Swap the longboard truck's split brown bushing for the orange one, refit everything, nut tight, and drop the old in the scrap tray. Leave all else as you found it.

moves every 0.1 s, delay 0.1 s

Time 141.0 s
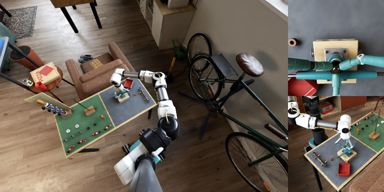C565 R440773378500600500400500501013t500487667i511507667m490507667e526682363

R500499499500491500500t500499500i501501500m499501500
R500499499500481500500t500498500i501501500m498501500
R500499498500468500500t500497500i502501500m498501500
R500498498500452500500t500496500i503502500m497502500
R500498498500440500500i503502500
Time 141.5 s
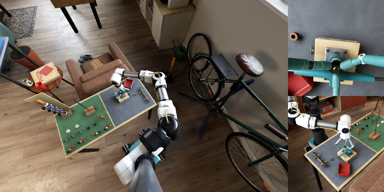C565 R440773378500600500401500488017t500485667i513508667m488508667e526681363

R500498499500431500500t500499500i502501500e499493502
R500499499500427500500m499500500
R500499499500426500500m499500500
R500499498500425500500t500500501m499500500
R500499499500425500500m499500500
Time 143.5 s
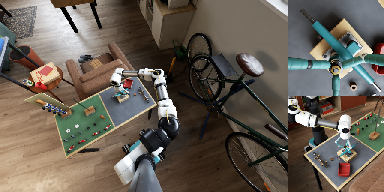C565 R440773378500600500562500578025t500481668i516509667m484509667e525675365

hold
hold
hold
hold
Rt500503500i498499500m502499500
Rt500505500i496498500m504498500
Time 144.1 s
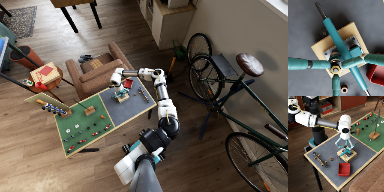C565 R440772378500600500548500588024t500481668i516509667m484509667e525675365

Rt500505500i496498500m504498500
Rt500505500i496497500m504497500
Rt500500499i496497500m504497500
Rt500502499i499499500m501499500
Rt500505497i497498497m504498497
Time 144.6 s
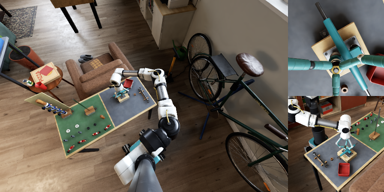C565 R440772378500600500548500588014t500485668i511506668m488506668e525675365

Rt500508496i493496495m508496495
R500499499501502500500t500510494i489494493m511494493
R500499499500513500500
R500499499500526500500
R500498499500544500500i490495494
R500498499500557500500
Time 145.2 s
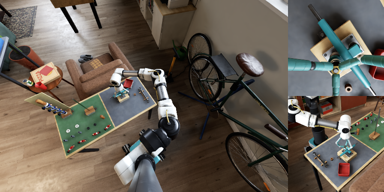C565 R440773378500600500561500579012t500488666i511506666m489506667e525675365

R500498499500565500500e502501500
R500499499500569501500
R500498499500570500500
R500498499500571500500
R500498499500571500500
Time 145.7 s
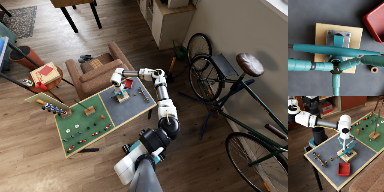C565 R440772378500600500600500503012t500488666i511506666m489506667e525675365

R500498499500571500500
R500498499500571500500
R500498499500571500500
R500498499500571500500
R500498499500571500500
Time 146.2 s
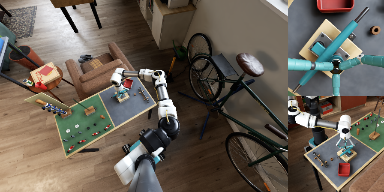C565 R441772378500600500560500420012t500488666i511506666m489507667e526677364

R500498499500571500500e500502499
R500498499500572500500
R500498499500572500500t500508496i489495495m511494494
R500498499500571500500
R500498499500571500500
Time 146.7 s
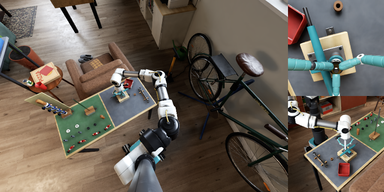C565 R440773378500600500477500403012t500488666i511506667m489507667e526679364

R499499499500570500500
R499499499500563500500
R499499499500552500500
R499499499500535500500t500507496i488495493
hold
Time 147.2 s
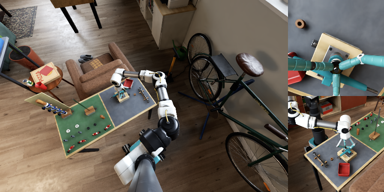C565 R440773378500600500408500462012t500488666i512506667m490507667e526681363

Ri488496494
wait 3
Rt500506497i490498495m508495495
Rt500502499i496499499m503498499
Rt500499500i500500501m499500500
Rt500499500i501500500m499501500
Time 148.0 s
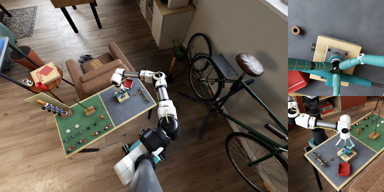C565 R440773378500600500404500473014t500487667i513506668m489508667e526681363

Rt500498500i502501500m498501500
Rt500498500m498501500
Rt500494500i505503500m495503500
Rt500492500i504503500m494502500
Rt500492500i503503500
Rt500498500
hold
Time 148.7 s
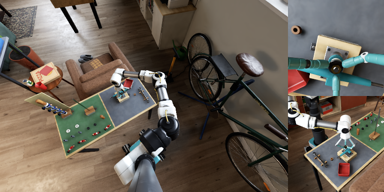C565 R440773378500600500404500472030t500477667i518510668m482511667e526681363

R500498498t500502501
R500497498
R500489499
R502482499
R512476500500499499500
R525476500501497498500
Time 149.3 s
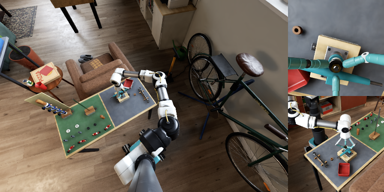C565 R440771378500600500404500472030t500479668i518511668m482511667e527680363

R544484501501494497500e539486503
R559494502502492497500e551487501
R570503503502491496500
R574506503502490496500
R576507503502490495500
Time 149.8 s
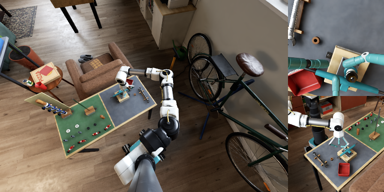C565 R457766379503600502406503465030t500479668i518511668m482511667e542675364

R576508503501490495500
R576510502501490495500
R572514502501491495500
R559522502501492496500
R544531501501494497500
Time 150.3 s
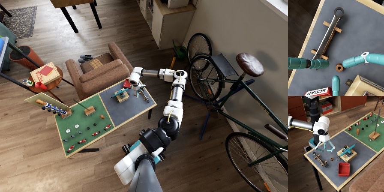C565 R487770381508600505412509453030t500479668i518511668m482511667e564672359

R526532500
R513527499
R504517499
hold
hold
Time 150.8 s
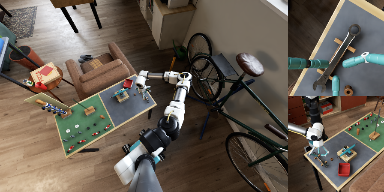C565 R498781381510599506415512448030t500479668i518511668m482511667e570674356

hold
hold
R499506499
R498513499
R497519499e492506502
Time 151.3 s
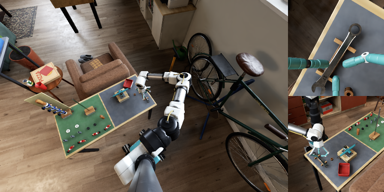C565 R498783381510599506415512449030t500479668i518511668m482511667e570674356

R498521499
R499519499
R500517499
R501515500
R501513499
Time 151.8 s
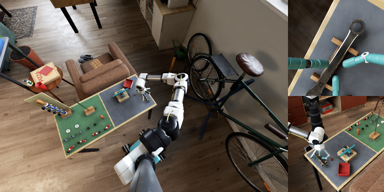C565 R498791382510599506415512449030t500479668i518511668m482511667e567677357

hold
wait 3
R500499499
hold
Rt500503500i498498500m502499500
Rt500505500i496497500m504497500
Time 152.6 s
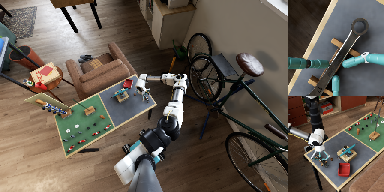C565 R498794382510599506415512449030t500479668i518511668m482511667e566678357

Rt500505500i496498500m504497500
Rt500500499i495498500m504498500
Rt500499499i495497500m504497500
Rm504497500
Ri496497500m504497500
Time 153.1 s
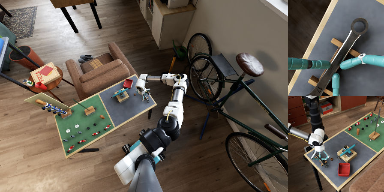C565 R498794382510599506415512449019t500481667i512508668m487508668e566678357

Ri495497500m505497500
Rm505497500
Ri495497499m505497499
Ri495496499m505497499
Ri499498499m501499499
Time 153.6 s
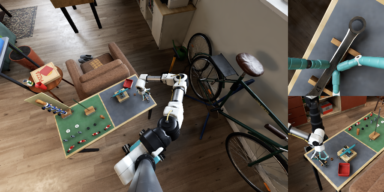C565 R498794382510599506415512449011t500480668i506505668m493505668e566678357

Rt500505498i496497497m504497497
Ri496497496
Rm505497497
Rt500505498i495496497m505496497
hold
